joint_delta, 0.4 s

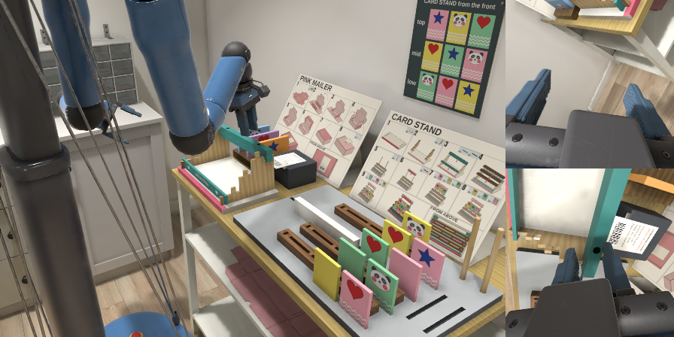R joints -30 13 106 -7 -112 -78, 470 -19 203, 15 -5 -99, 96 26 13, 32. L joints 79 -7 95 57 -109 -166, 300 412 130, 71 -49 -50, -63 -14 -77, 94. Torso joints 768. Base. Camera -318 -932 666, 59 67 -44, 75 -66 -1

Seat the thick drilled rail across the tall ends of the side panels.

R511481524497501314500 B500500500
